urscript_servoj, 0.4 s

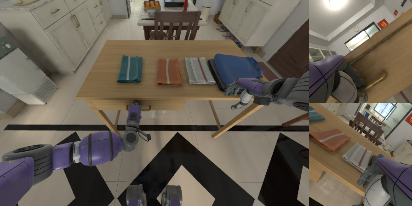R joints 93 91 -73 137 45 -56 61, 441 -306 874, 9 0 -100, 100 -1 9, 46, tips 15 16 125, 21 77 126, 4 77 126, -13 78 121. L joints 62 35 -85 97 -52 -69 109, 524 90 671, 67 0 -74, -74 0 -67, 1, tips 15 -35 124, 21 -50 124, 4 -51 124, -13 -50 122. Torso joints 345. Base. Head 0 54. Camera 182 0 1214, 58 0 -81, 0 -100 0
servoj([1.6317, 1.5957, -1.2809, 2.3899, 0.7875, -0.9692, 1.0645]) # right
rq_move(132) # right
set_thumb([0.015, 0.016, 0.125]) # right
set_index([0.021, 0.077, 0.126]) # right
set_middle([0.004, 0.077, 0.126]) # right
set_ring([-0.013, 0.078, 0.121]) # right
servoj([1.0735, 0.6073, -1.4863, 1.6951, -0.9024, -1.1974, 1.9007]) # left
rq_move(253) # left
set_thumb([0.015, -0.035, 0.124]) # left
set_index([0.021, -0.050, 0.124]) # left
set_middle([0.004, -0.051, 0.124]) # left
set_ring([-0.013, -0.050, 0.122]) # left
set_torso([0.345])
set_base([0.000, 0.000, 0.0000])
set_head([-0.0003, 0.9507])

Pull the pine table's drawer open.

servoj([1.6313, 1.5982, -1.2815, 2.3918, 0.7865, -0.9677, 1.0655]) # right
rq_move(133) # right
servoj([1.0731, 0.6077, -1.4851, 1.6981, -0.9040, -1.1990, 1.8994]) # left
rq_move(254) # left
set_thumb([0.020, -0.076, 0.101]) # left
set_index([0.019, -0.031, 0.112]) # left
set_middle([0.005, -0.041, 0.118]) # left
set_ring([-0.012, -0.044, 0.119]) # left
set_base([0.000, 0.000, 0.0001])
